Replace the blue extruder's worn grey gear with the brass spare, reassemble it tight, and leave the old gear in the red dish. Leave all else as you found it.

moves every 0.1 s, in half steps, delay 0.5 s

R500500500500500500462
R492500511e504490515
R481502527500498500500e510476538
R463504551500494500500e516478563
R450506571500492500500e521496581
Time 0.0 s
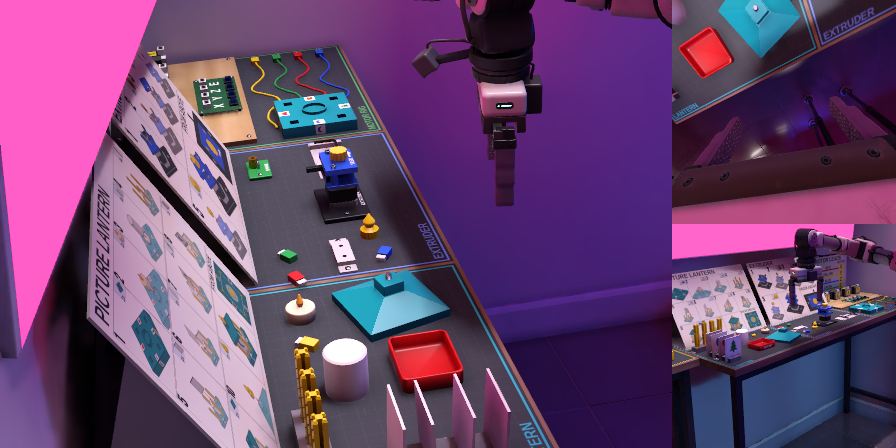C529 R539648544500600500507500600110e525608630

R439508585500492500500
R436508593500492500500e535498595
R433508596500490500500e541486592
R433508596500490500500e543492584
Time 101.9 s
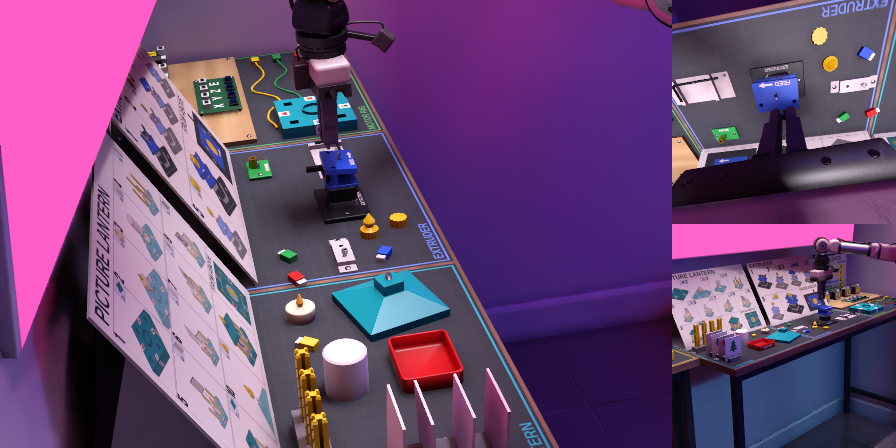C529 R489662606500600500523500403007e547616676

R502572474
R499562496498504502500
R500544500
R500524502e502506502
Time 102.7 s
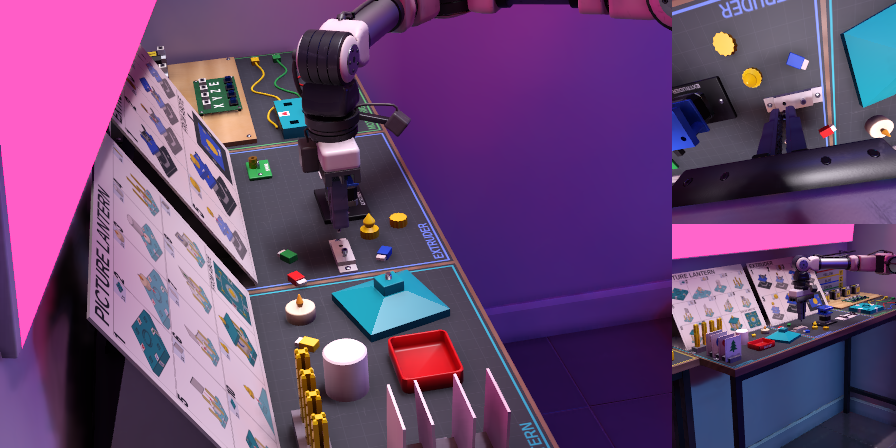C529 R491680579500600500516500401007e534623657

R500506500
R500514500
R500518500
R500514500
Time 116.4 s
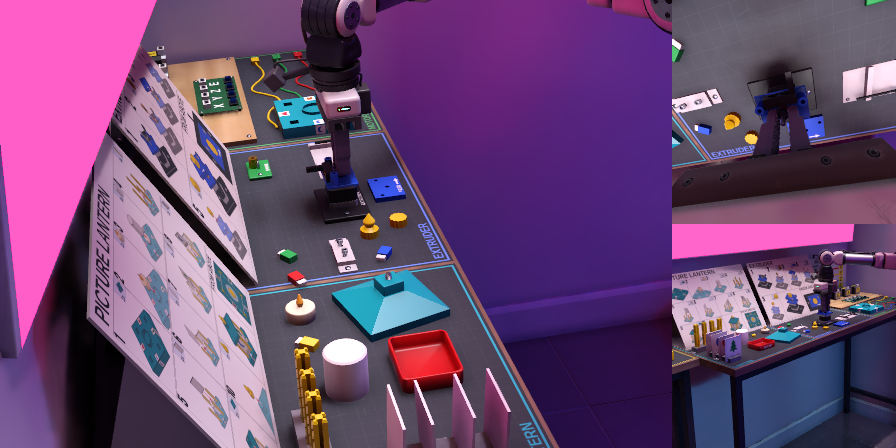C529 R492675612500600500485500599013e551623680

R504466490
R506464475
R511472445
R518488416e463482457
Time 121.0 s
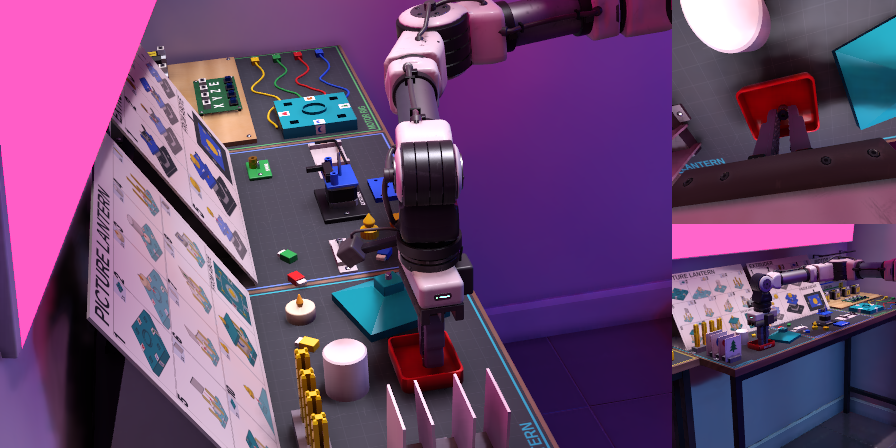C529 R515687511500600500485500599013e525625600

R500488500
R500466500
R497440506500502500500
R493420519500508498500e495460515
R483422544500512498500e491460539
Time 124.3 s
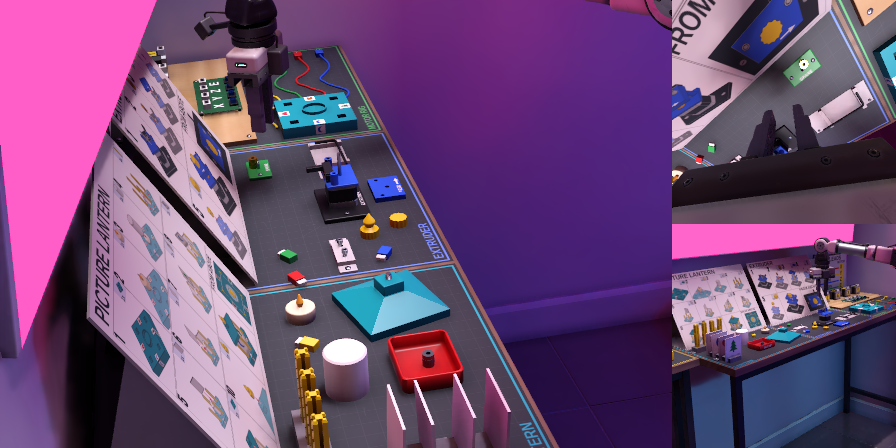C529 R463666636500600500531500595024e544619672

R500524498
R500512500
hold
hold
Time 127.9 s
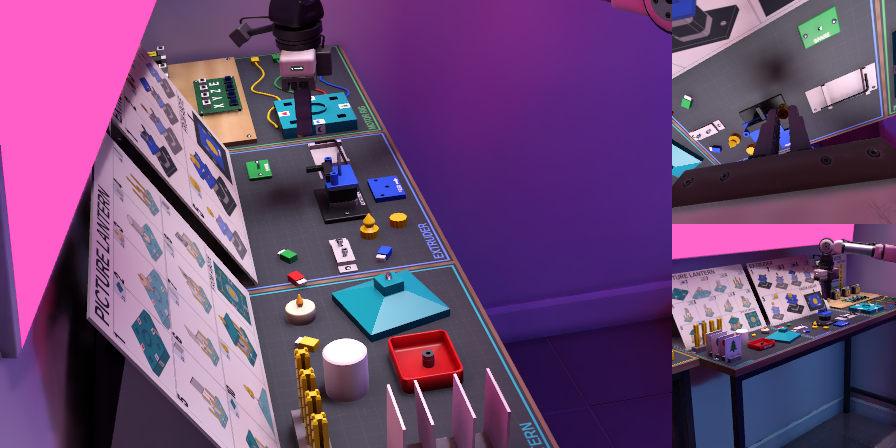C529 R482663623500600501502499600013e550617679

R500514500
R500508500
hold
hold
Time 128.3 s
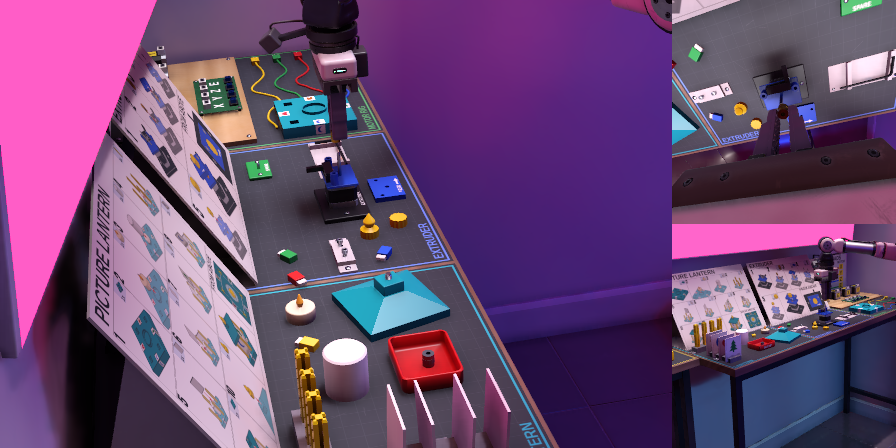C529 R493662612500600500486500599013e550615680

hold
R500506500
R500510500
R500512500
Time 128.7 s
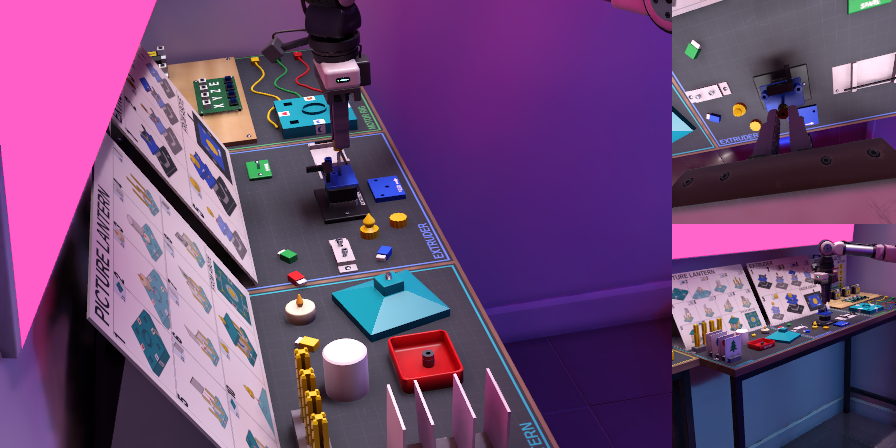C529 R493665612500600500485500599013e550617680

R498508500
hold
R500502500
hold
hold
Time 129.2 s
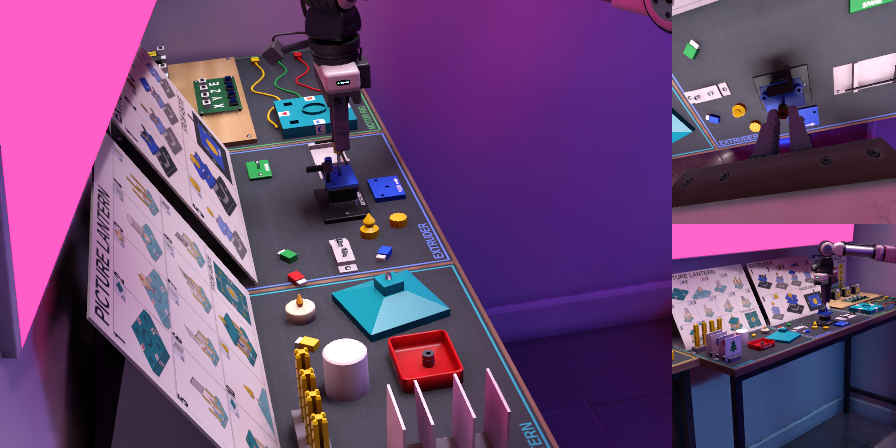C529 R493666612500600500485500599013e550617680

hold
R500510500
R500520500
R500526500
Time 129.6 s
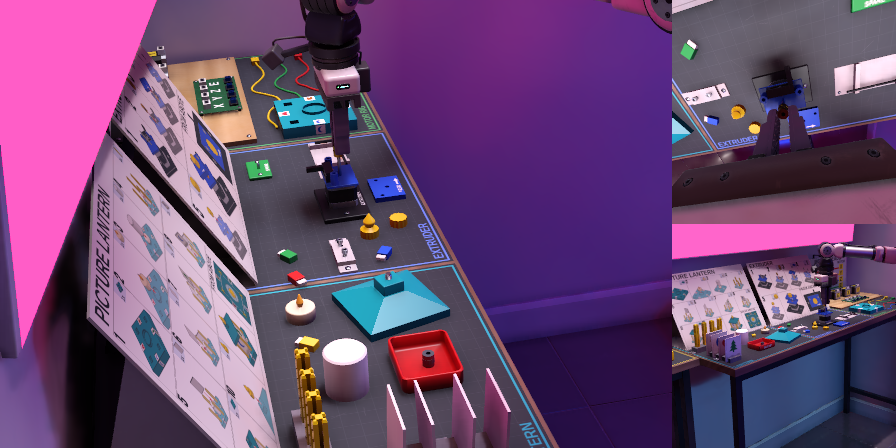C529 R493667612500600500485500599013e550618680

R500526500
R500526500
R500524502
R500516502
R500510500
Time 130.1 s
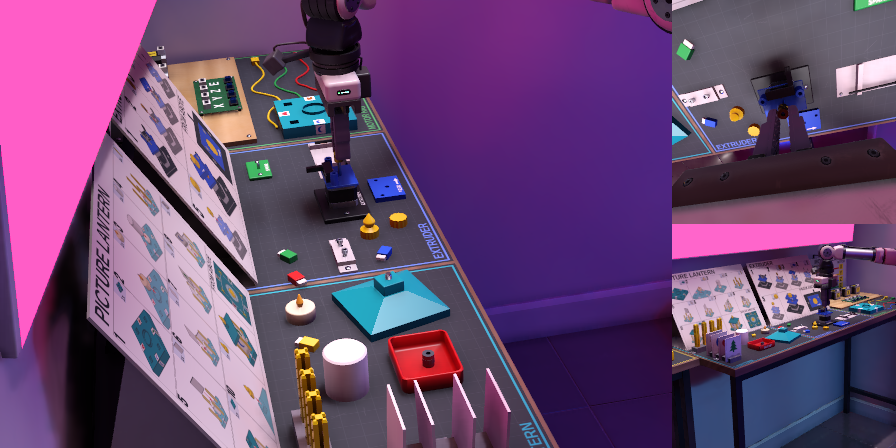C529 R493670612500600500485500599013e550619680

R500506500
hold
hold
R500506500500500500510
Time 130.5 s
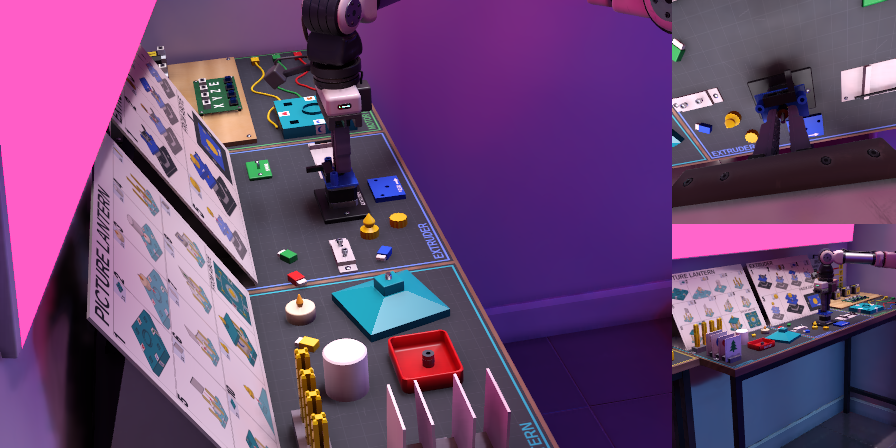C529 R493675612500600500485500599013e551622680

R500506500500500500508
Re502494502
hold
R500490500
R500476500
R498464500
R500462500
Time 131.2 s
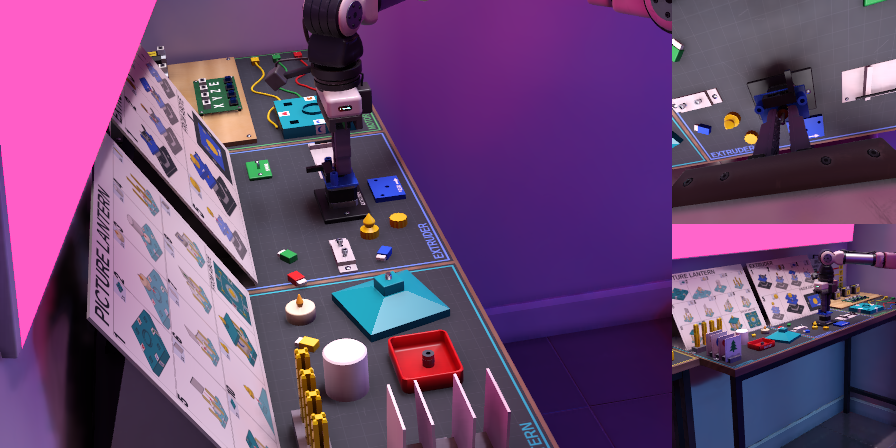C529 R493675612500600500485500599018e551623680

R500470500
hold
hold
hold
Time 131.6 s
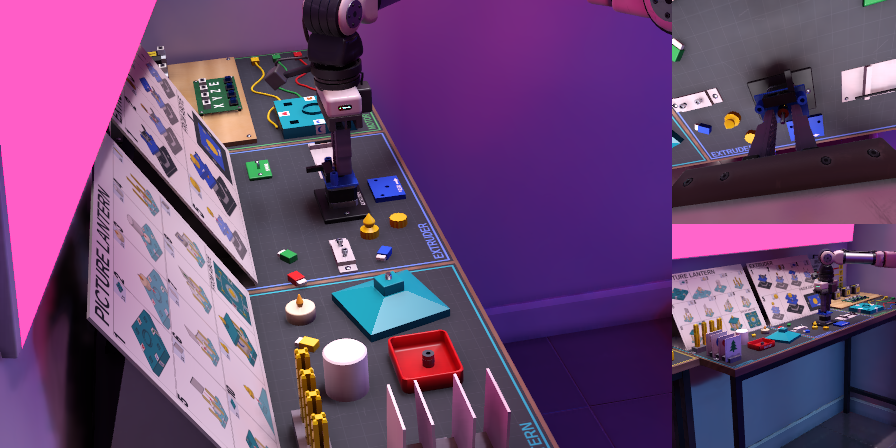C529 R493674612500600500485500599021e551621680

R509490506500500500540
R522482514500500500540
R544486526500500500540
R563502537500500500540e551500545
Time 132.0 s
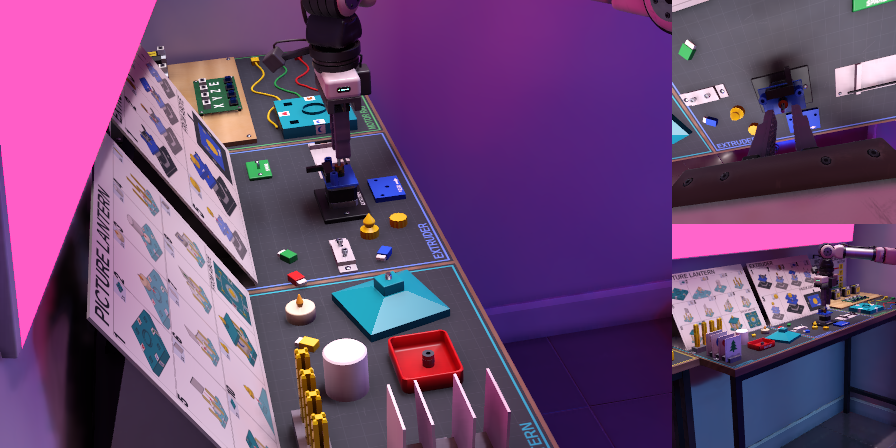C529 R493668612500600500485500599021e551619680

R566530540500500498540
R557552534500500498540
R535568520500500498530
R515568509
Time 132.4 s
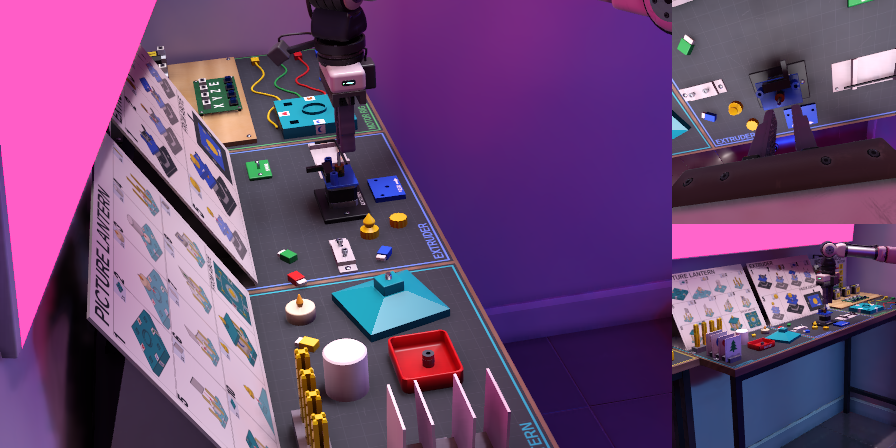C529 R495666614499600500485500599021e552618681

R502554500500500500500
R498538500e500514498
R500522500
R500512500
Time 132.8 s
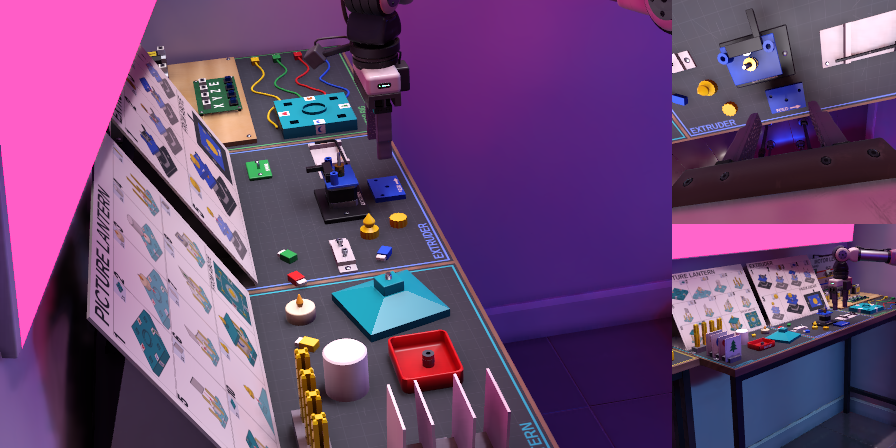C529 R508673621500600500485500599061e562621690

hold
hold
hold
R500512500
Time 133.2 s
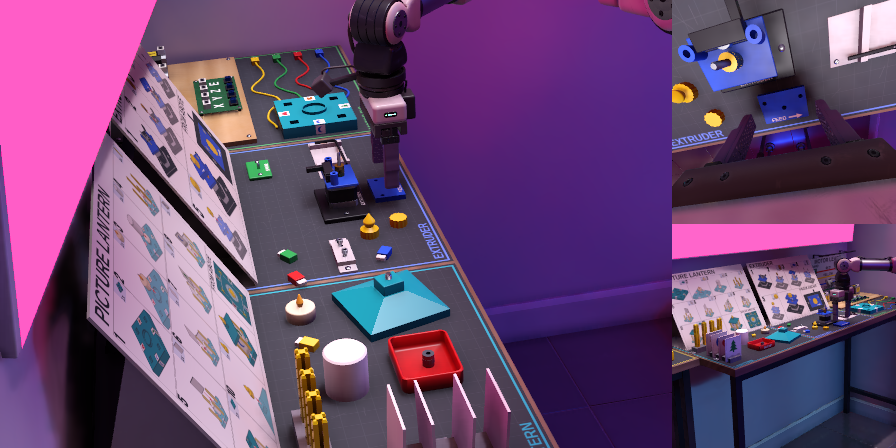C529 R508683621500600500485500599078e564627691

R498526500
R498528500
R500522500
R502514500
R500508500
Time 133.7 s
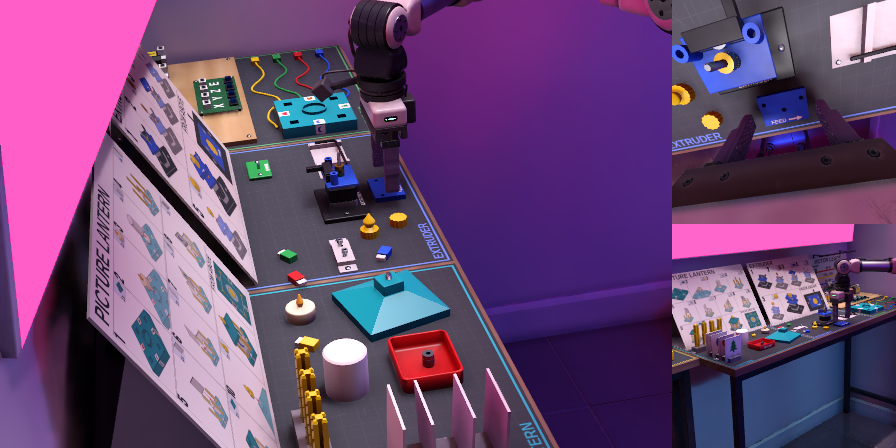C529 R508684621500600500485500599078e565627691

hold
hold
R500502500500502500460
R500502500500502500460
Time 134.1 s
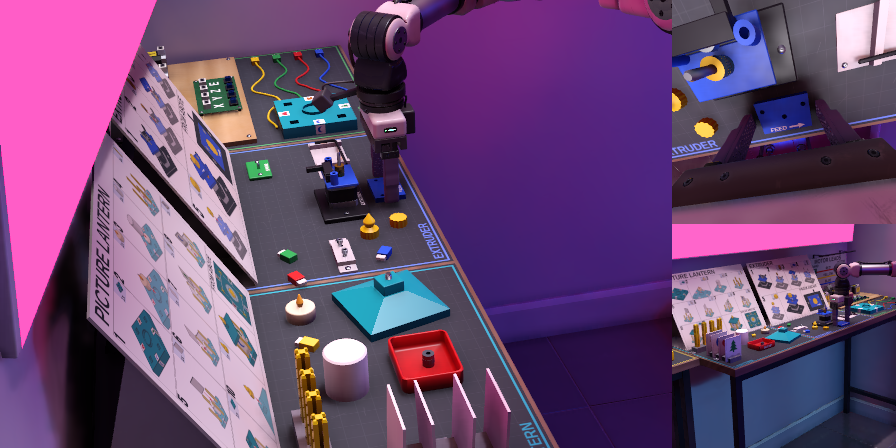C529 R508688621500600500485500599078e565630690

R500500500500500500460
hold
R500500500500500500460
R500500500500500500490
R500488500500500500490
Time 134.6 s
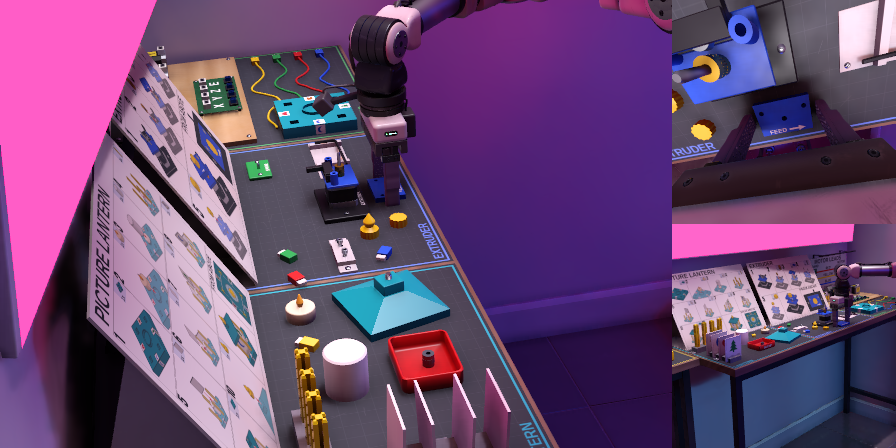C529 R508689621500600500485500599078e565630690

R500466500500500500490
R492438497e490464498
R483416491e481452493
R461408479e460448475
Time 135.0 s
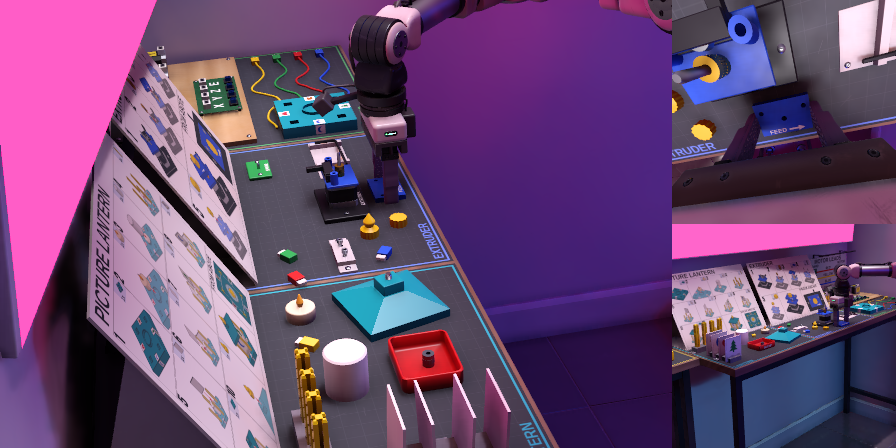C529 R508689621500600500485500599063e565630690

R439416465e444454460
R428436459500498500500
R433456462
R454480474
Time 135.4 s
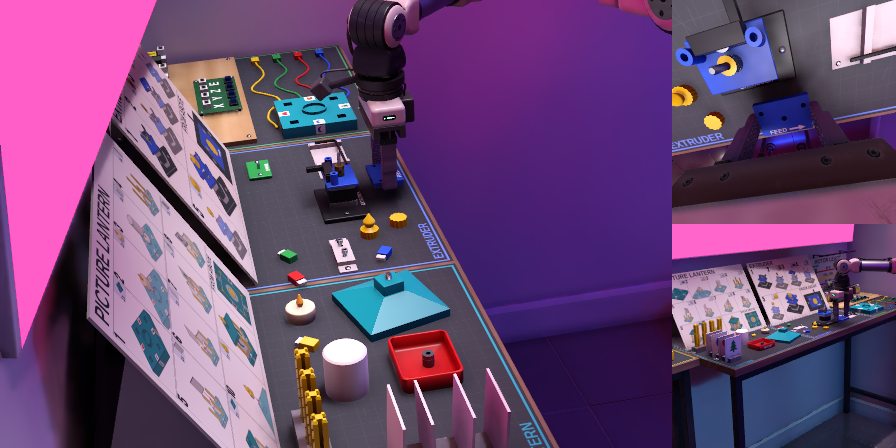C529 R507681620500600500485500599063e564627690

R478504488
R494516497
R500514500
R502508500
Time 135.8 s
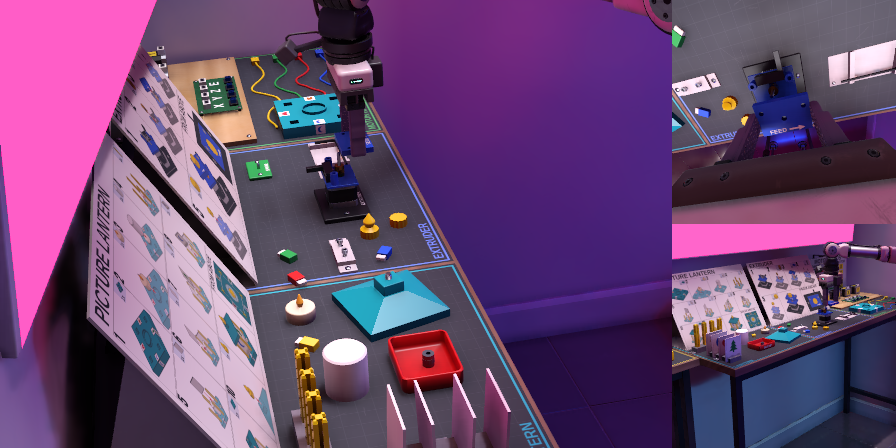C529 R495666614500600500484500599063e554618683

hold
hold
hold
R498506500
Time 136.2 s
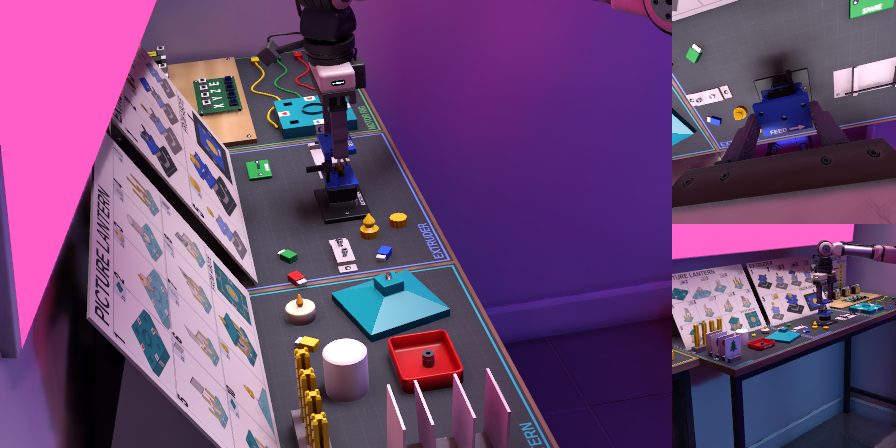C529 R491666612500600500484500599063e549618679

R498512500
R498514500
R500508500
R500504500
hold
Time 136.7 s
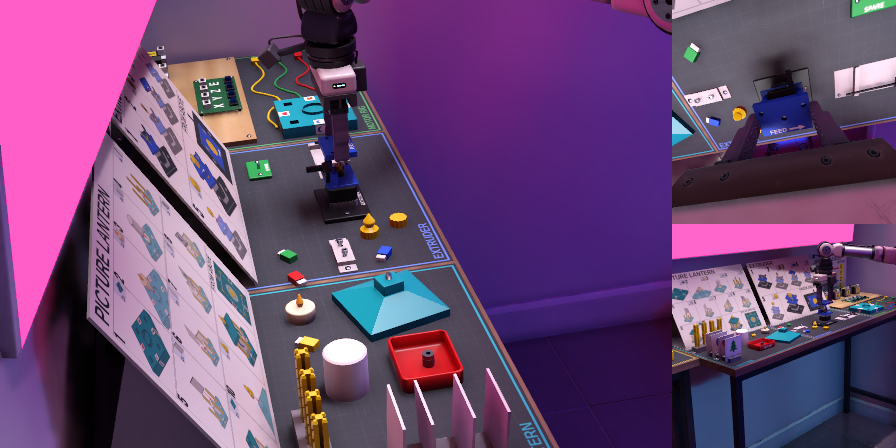C529 R491667612500600500484500599063e550618679

hold
hold
R500506500
R500512500
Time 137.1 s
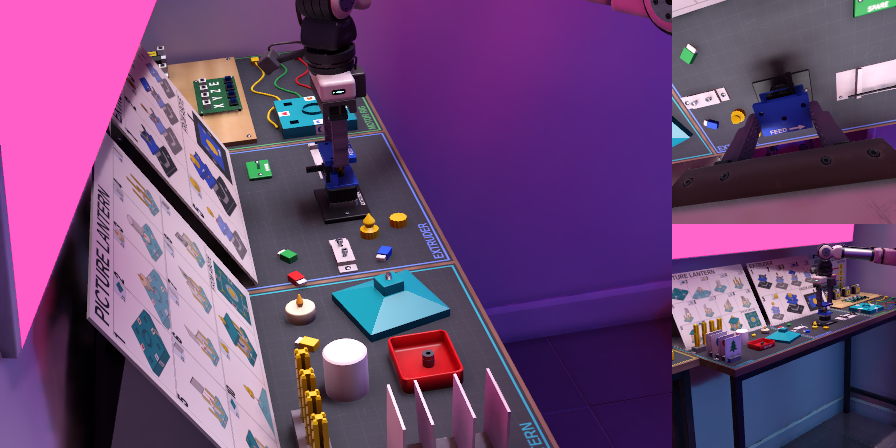C529 R491669612500600500484500599063e550619679

R500518500
R500516500e499502504
R500512500
R500508500
R500504500
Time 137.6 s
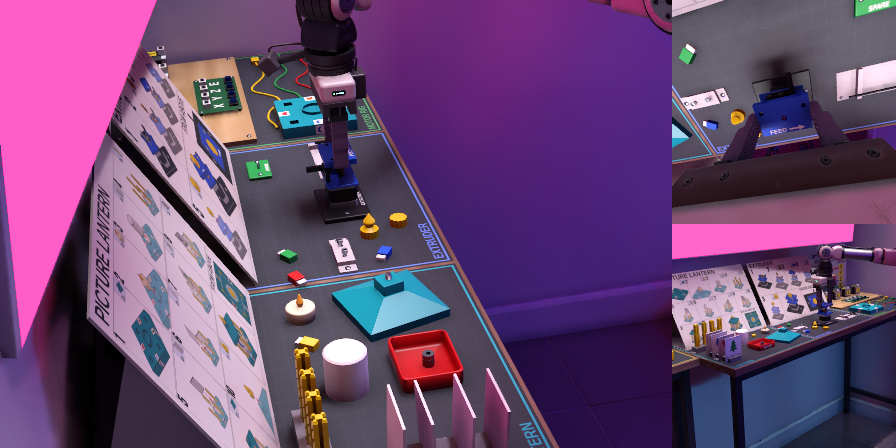C529 R491670612500600500484500599063e550620679

hold
hold
R500504500500500500510
R500504500500500500509
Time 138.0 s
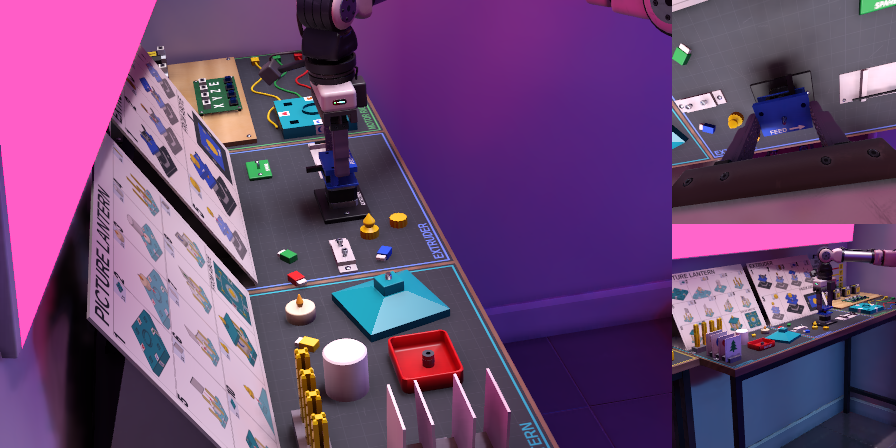C529 R491673612500600500484500599063e550621679

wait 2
R500500500
hold
R500492500
R500480500
R500476500
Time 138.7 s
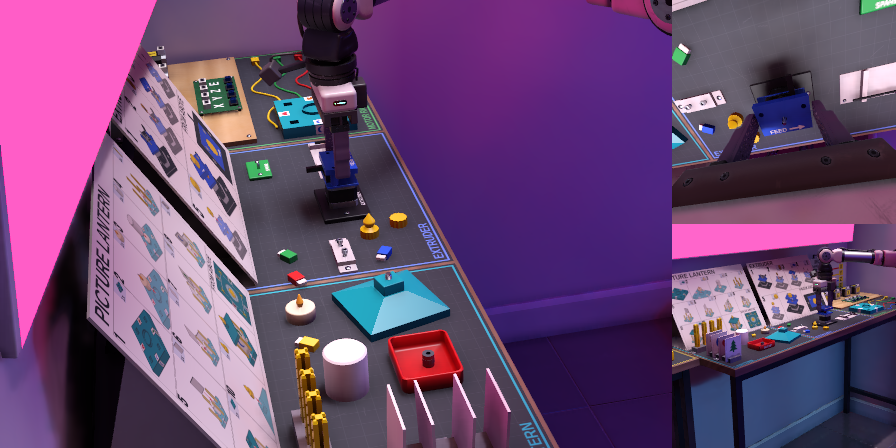C529 R491673612500600500484500599072e550621679

R500484500
hold
hold
hold
R500488500500480500460
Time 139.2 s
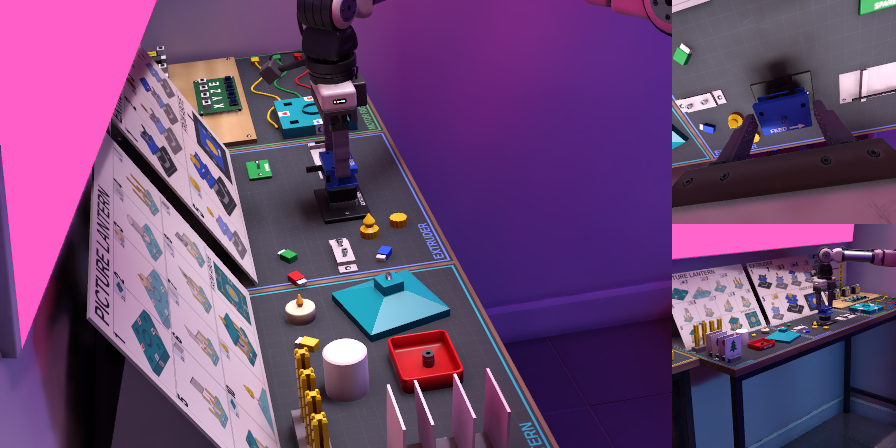C529 R491671612500600500484500599072e550620679

R500476500500458500460
R499466492500432500460e495482495
R501470484500414500500
R502486466500398500460e481488479
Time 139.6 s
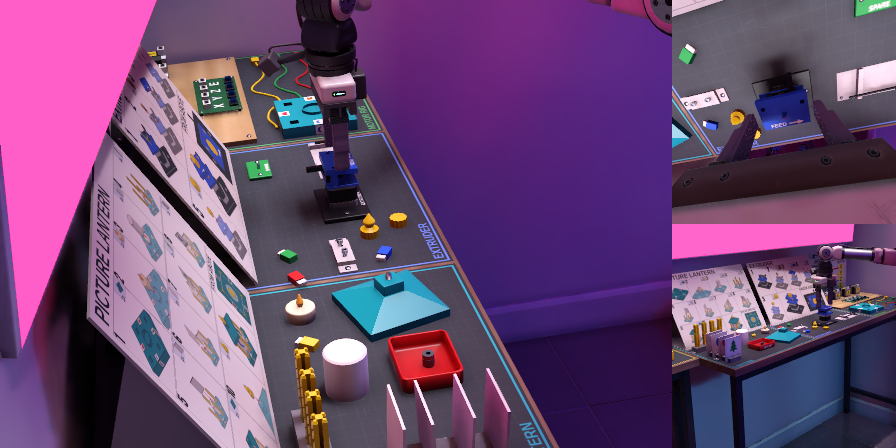C529 R491669612500600500484500599072e550619679

R502508450500392500471e474500471
R502516438502390500500
R503518436502390500500
R503520436500390500500e470510462
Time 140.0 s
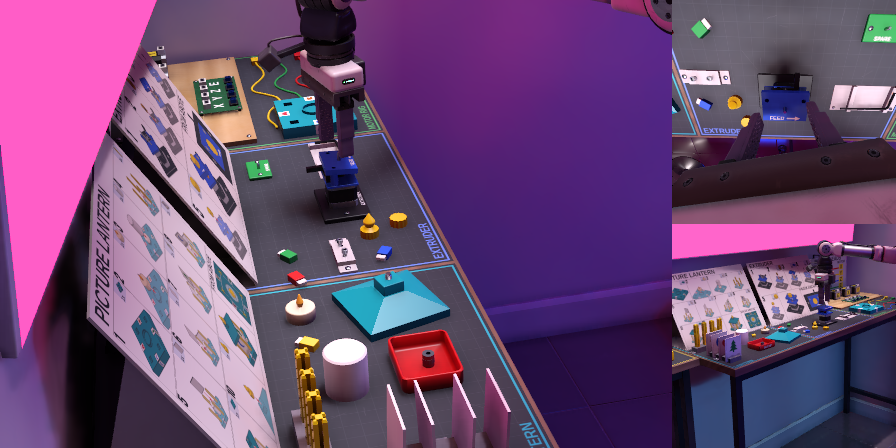C529 R491664611500600500453500588049e549618679

R503522436500388500500e472506463
R502520438500388500500e472508459
R503520436500390500500e471512455
R501520435500390500500e473510455
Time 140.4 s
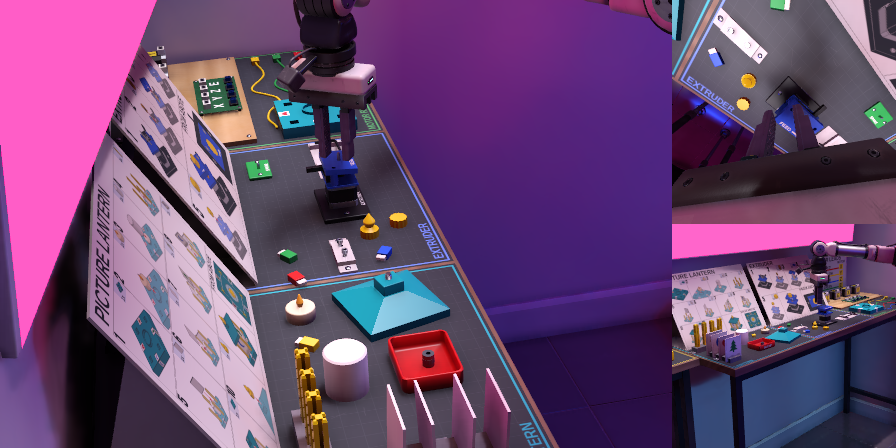C529 R491665601500600500406500533016e545617674

R503524436500390502500e475510455
R502524440500390502500e477510456
R503524446500392500500e480506460
R502530464500404500500e488514474
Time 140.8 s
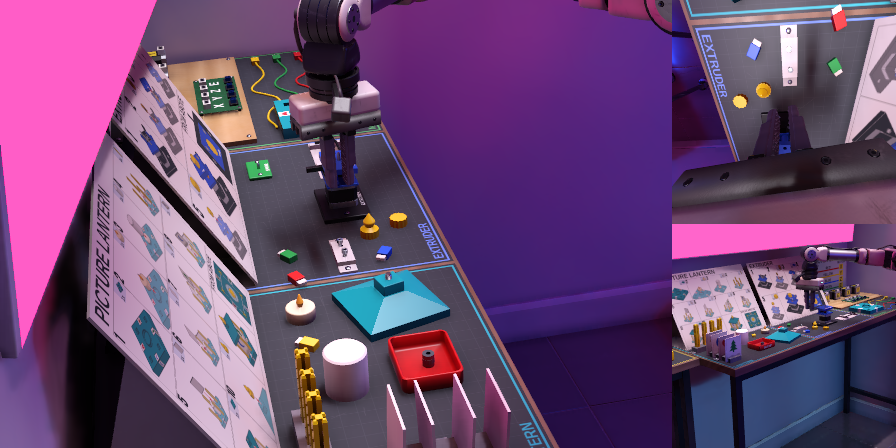C529 R492669588500600500409500458013e538619665

R499536484500420500500e496514489
R499532496500444500500
R500524500500466500500
R500514500
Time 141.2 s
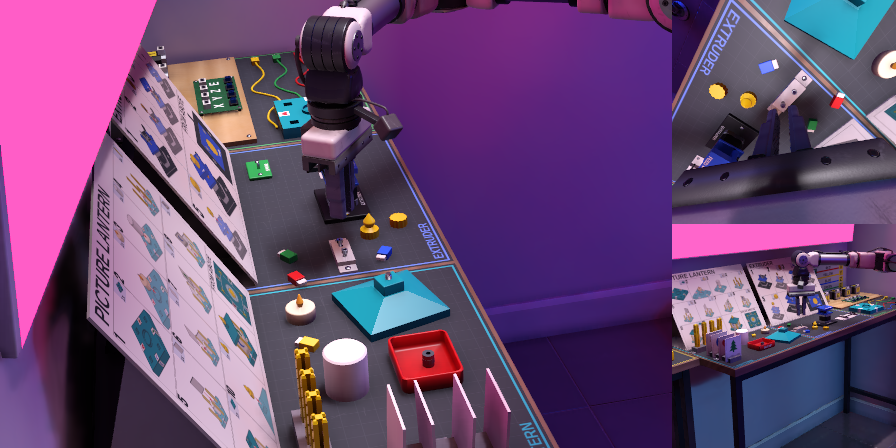C529 R492674576500600500463500407013e533621656

R500510500498496500500
hold
R500502500500500500500
hold
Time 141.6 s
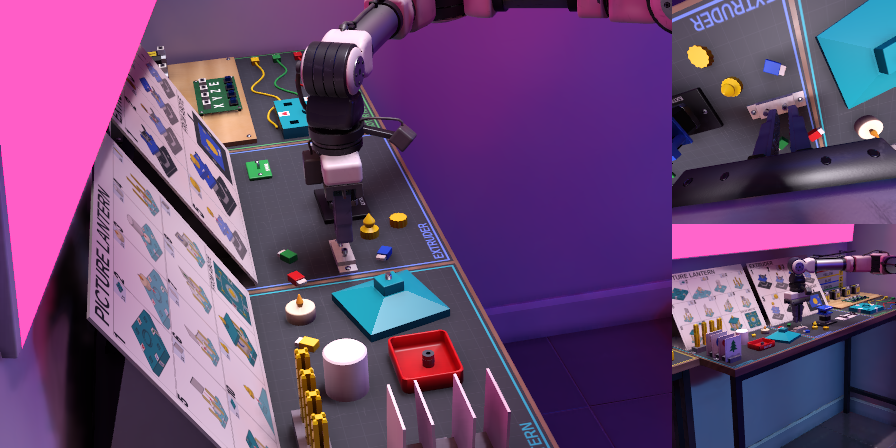C529 R492680572500600500512500401013e531623652

hold
R500510500
R500520500
R500520500
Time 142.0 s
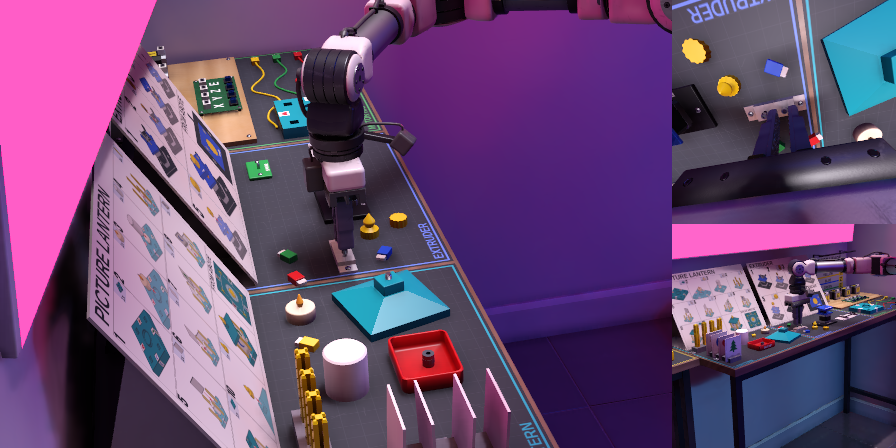C529 R492682572500600500516499401013e532625652

R500512500
R500506500
hold
hold
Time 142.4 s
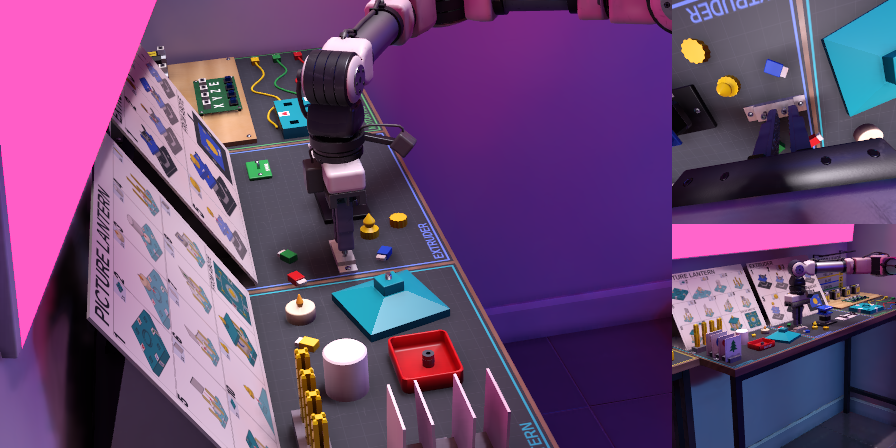C529 R492683572500600500516500401013e532625652

hold
R500500500500500500487
hold
hold
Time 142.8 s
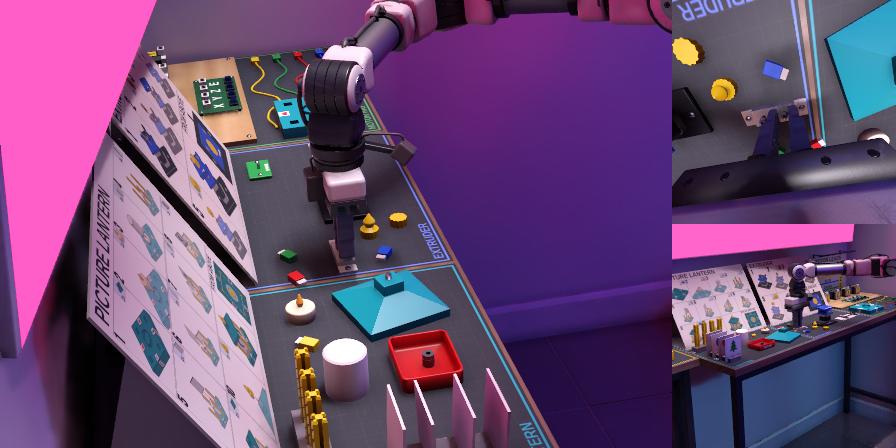C529 R492686572500600500516500401013e532627652

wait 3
R500488500500502500500
R500466502500506500500
R500440514500516500500
R498422534500530500500e510460526
R496424562500538500500e521456546
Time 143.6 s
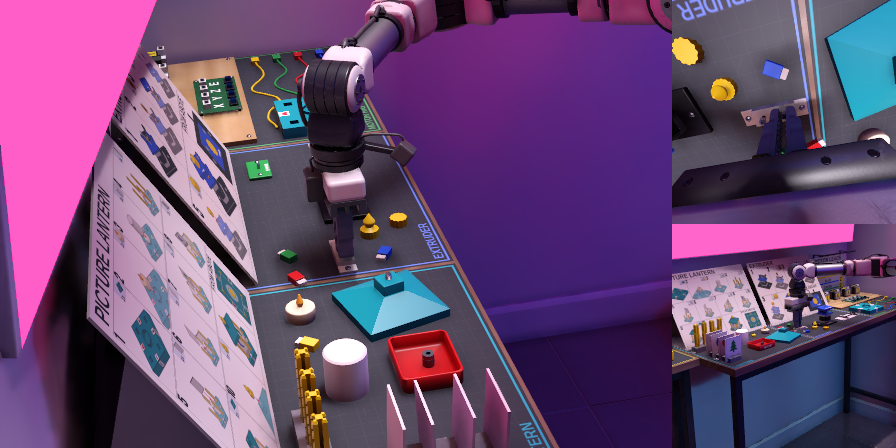C529 R492686572500600500516500401007e532627652

R491438590500542500500e532468562
R490454606500540500500e543480572
R491458612500540498500e549480573
R494470598500536500500
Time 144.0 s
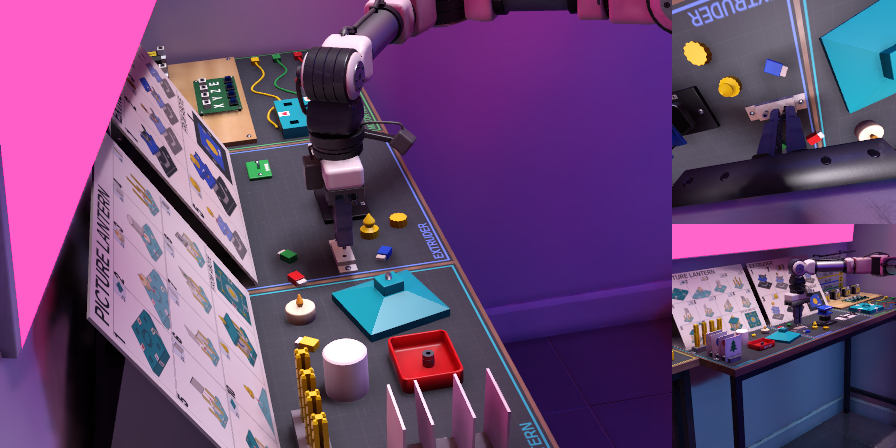C529 R492680573500600500511500401007e532624653

R493492576500532500500
R496510546500524500500
R497520520500514498500
R499520506502506500500
